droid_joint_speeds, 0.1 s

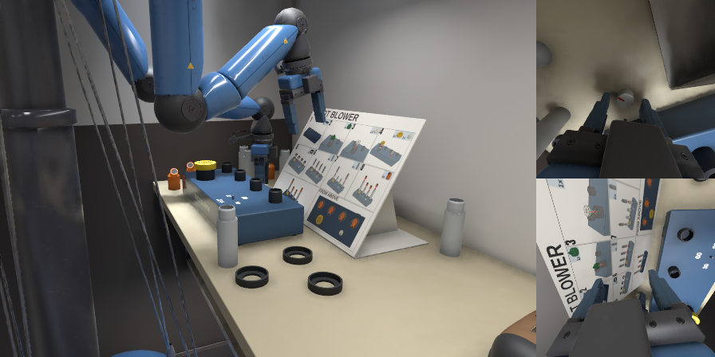R joints 12 -8 137 0 -113 92, 388 -279 238, 26 -5 -97, -94 22 -26, 78. L joints -34 22 62 0 -84 -26, 478 -55 34, 0 0 -100, -86 -50 0, 54. Torso joints 786. Base. Camera -394 -816 330, 74 63 -24, 65 -76 1

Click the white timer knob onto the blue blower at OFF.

[0.00, 0.00, 0.00, 0.00, 0.00, 0.00, 0.17, 0.00, 0.06, -0.25, 0.00, 0.18, 0.00, 0.43, 0.000, 0.000, 0.000, 0.00]
